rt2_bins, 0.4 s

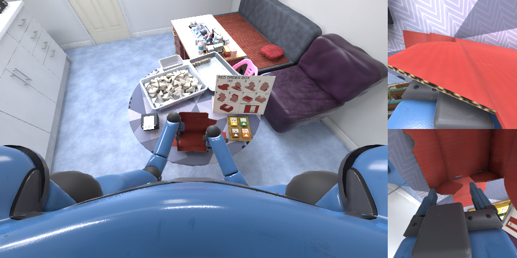R 423 -101 78, 14 0 -99, 99 -4 14, 82. L 510 108 74, 14 -1 -99, -3 -100 0, 0. Base. Head 0 62. Camera 92 0 897, 47 0 -88, 0 -100 0

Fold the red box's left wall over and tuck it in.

0 146 128 135 128 128 128 34 128 128 128 128 128 128 255 128 128 128 128 128
